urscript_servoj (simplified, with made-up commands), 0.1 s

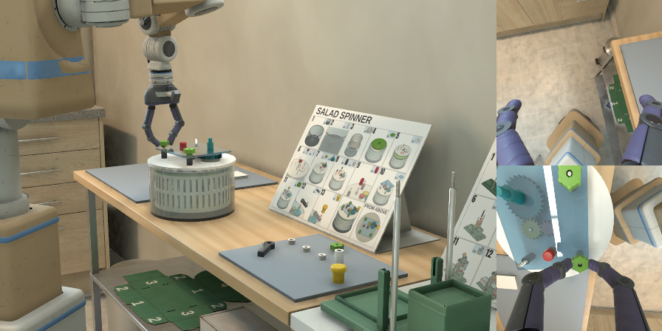R joints 96 18 -110 88 -71 4 17, 420 -180 183, 3 0 -100, -80 60 -2, 19, tips 0 -17 146, 0 19 146. L joints 115 17 -126 116 -75 -9 -44, 420 274 250, 34 30 -89, 67 -74 0, 126, tips 0 95 133, 0 -94 134. Torso joints 635. Base. Camera -1197 -1069 500, 91 37 -21, 37 -93 -1
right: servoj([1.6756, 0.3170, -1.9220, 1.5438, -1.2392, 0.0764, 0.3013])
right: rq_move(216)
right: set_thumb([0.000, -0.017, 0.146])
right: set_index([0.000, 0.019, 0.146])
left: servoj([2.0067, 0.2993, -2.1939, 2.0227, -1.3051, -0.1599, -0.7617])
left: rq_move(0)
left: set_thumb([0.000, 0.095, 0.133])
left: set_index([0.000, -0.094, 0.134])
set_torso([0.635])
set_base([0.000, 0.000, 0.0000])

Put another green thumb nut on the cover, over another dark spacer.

right: servoj([1.6834, 0.3059, -1.9336, 1.5395, -1.2463, 0.0837, 0.8199])
right: rq_move(246)
right: set_thumb([0.000, -0.001, 0.139])
right: set_index([0.000, -0.002, 0.138])
left: servoj([2.0082, 0.2993, -2.1928, 2.0246, -1.3062, -0.1587, -0.7599])
left: set_index([0.000, -0.095, 0.133])
set_base([0.000, 0.000, -0.0002])
